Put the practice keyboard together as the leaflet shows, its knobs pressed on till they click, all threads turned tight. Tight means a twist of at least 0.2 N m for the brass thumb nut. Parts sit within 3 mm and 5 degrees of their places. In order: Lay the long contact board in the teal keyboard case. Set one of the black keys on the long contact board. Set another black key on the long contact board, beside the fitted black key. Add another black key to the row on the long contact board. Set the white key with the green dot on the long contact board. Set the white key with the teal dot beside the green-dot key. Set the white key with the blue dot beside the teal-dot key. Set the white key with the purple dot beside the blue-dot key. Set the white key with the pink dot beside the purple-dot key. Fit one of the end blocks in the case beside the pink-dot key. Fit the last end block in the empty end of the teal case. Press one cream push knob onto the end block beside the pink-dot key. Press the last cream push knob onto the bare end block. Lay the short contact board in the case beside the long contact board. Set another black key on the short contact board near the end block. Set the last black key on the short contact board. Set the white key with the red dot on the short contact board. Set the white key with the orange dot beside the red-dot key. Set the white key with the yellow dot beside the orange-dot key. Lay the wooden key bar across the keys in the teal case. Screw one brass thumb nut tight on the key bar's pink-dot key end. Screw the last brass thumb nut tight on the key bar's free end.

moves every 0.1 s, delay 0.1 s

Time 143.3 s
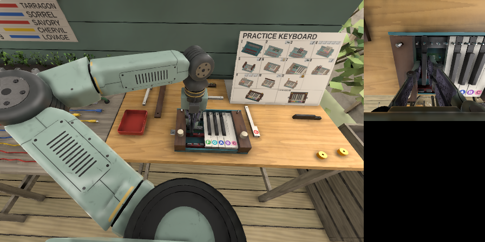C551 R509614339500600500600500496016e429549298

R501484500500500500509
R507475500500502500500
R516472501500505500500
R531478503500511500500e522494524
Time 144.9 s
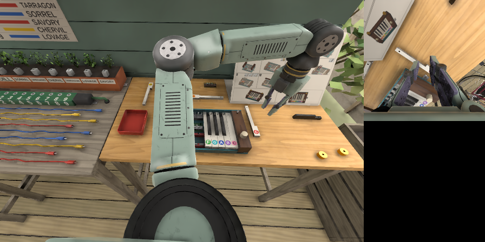C551 R586601348499600499554500416025e495550336

R568500508501524499500
R566501509501524499500
R566503508501524499500
R561509508501522499500
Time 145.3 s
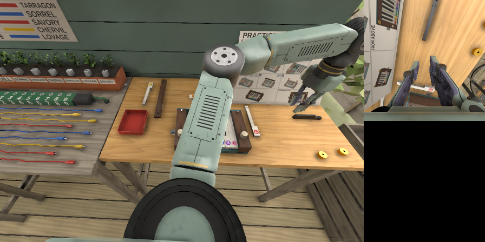C551 R615602351499600499522499402025e524553333

R554515507501519499500
R539518506501514499500
R524515504502509499500
R510509504502504499500
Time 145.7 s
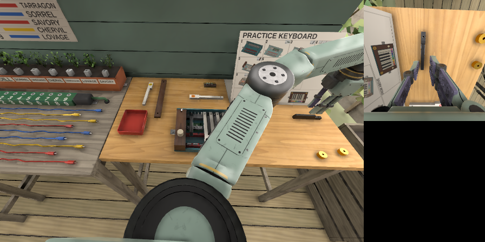C551 R633607352499600499499499400025e550559323

R503503503
hold
hold
hold
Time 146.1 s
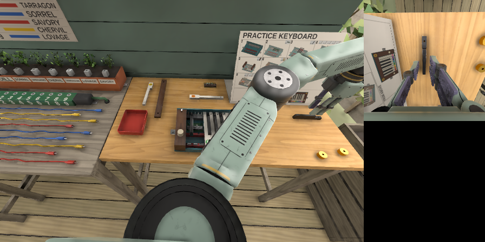C551 R636609353499600500495500400025e553560321

hold
R501505500
R501510500
R501516500
R500519501
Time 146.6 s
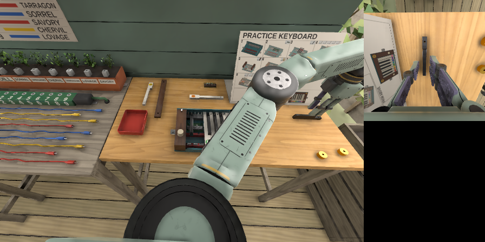C551 R636611353500600500495500400025e553561321

R500518501
R500514500
R500509500
R500505500
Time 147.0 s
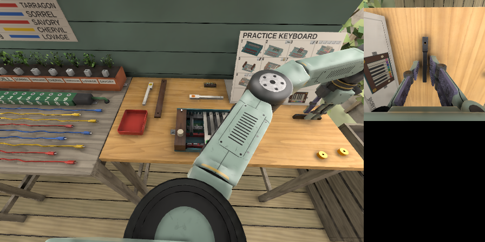C551 R636618353500600500495500400025e552564322

R500502500
hold
hold
R500500500500500499475
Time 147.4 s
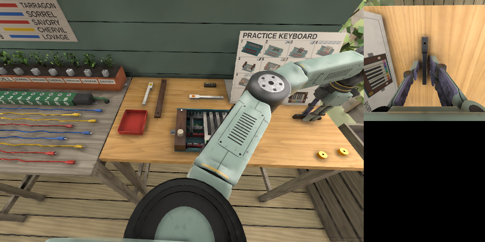C551 R636619353500600500495500400025e552565323

hold
hold
R500500500
hold
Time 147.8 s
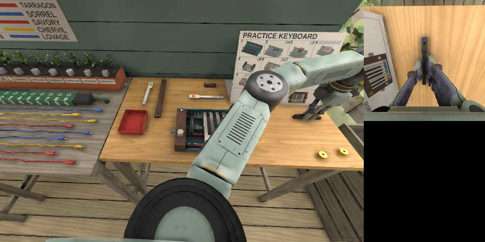C551 R636619353501600500495500400012e551565323

hold
hold
hold
R499493500
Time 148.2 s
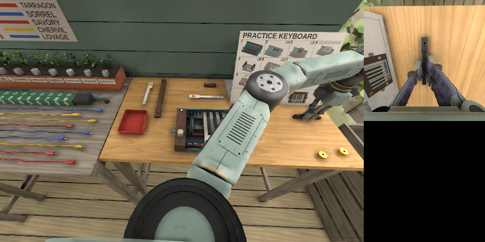C551 R636619354501600500495500400011e551565323

R496485500500499500500
R487472498500495500500
R476464497500491500500
R460462496500485500500
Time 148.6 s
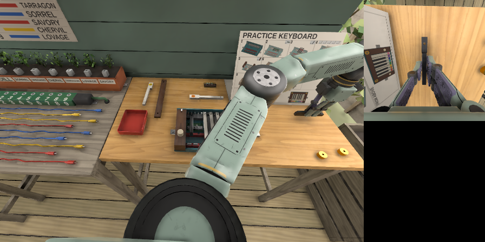C551 R634613353501600501498501400011e548562324

R448468494499480500500
R439479494499477501500
R436491493498476501500
R435498492498476501500
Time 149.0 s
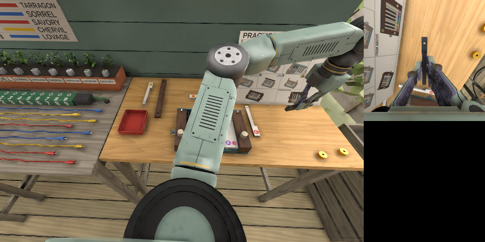C551 R611600351501600502528501404011e526553333

R436500493499476501500
R436499493499475501500
R435500492499475500500
R435500492499475500500
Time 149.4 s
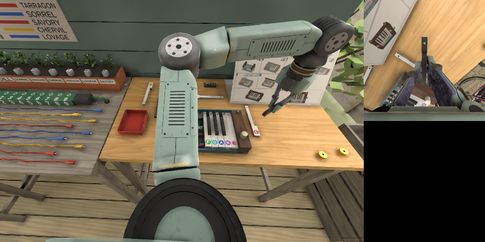C551 R584600347501600501560501420011e498549335

R436500493499476501500
R436500493499476501500
R436500493499475500500
R436500493499475500500e442501473
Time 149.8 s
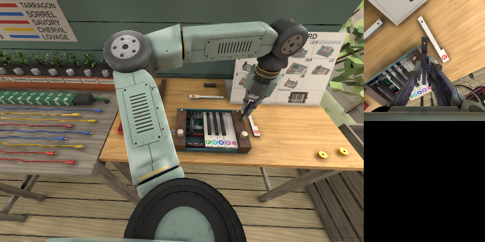C551 R557600344501600502584500445011e471545329

R436500493499476501500e444512473
R437501493499476501500e447513469
R440502493499477501500e451508464
R448508494499480501500
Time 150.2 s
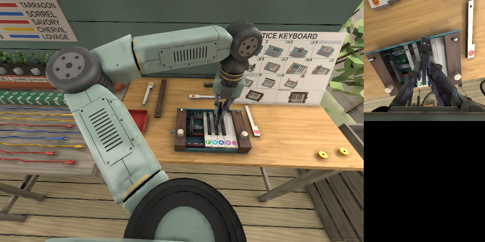C551 R531600341500600502597500477011e447548317

R460514495499485500500
R477516498499491500500
R489513499500496500500
R496507500
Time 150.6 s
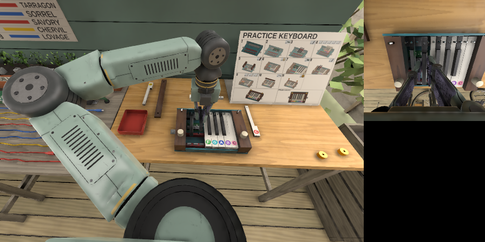C551 R517605339501600500600499496011e433551305

R499503500
hold
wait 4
R500500500500499501500
R500501500
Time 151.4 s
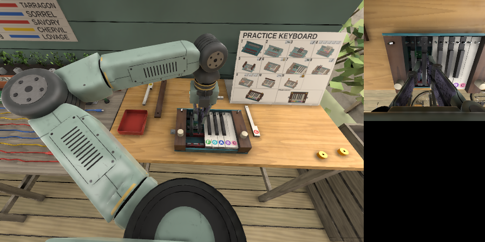C551 R516606339500600501600500496011e433552304

R500502500
R500504500
R500505500
R500505500
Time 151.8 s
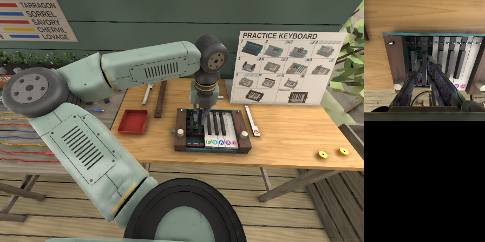C551 R516607339499600501600501497011e433552305

R499504500
R499505500
R500505500
R500505500
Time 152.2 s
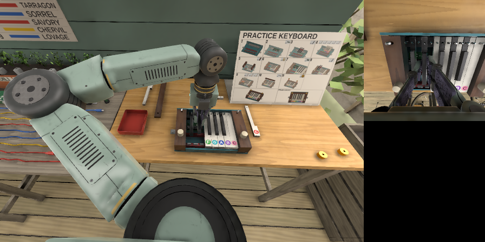C551 R516609339499600501600501497011e433553305

R500504500
R500505500
R500504500
hold
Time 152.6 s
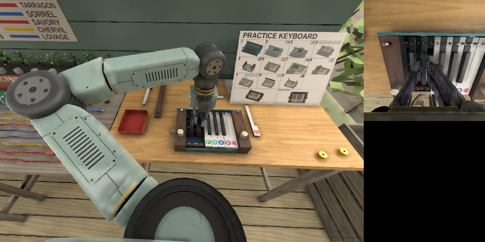C551 R516611339499600501600501497011e433554305

hold
hold
R500500500500500500510
R500500500500500500504
hold
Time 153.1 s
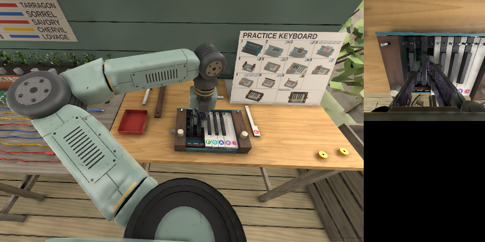C551 R516612339499600501600501497011e432554305

hold
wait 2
R500494500
R501488500500500500519
R505485499
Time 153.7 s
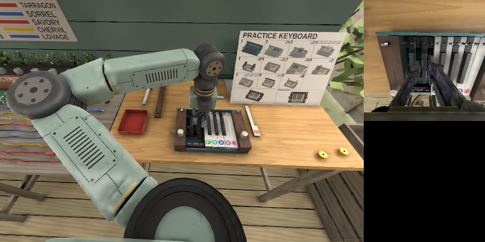C551 R516612339499600501600501497016e433554305

R512488498
R525493498
R537498497
R550500495
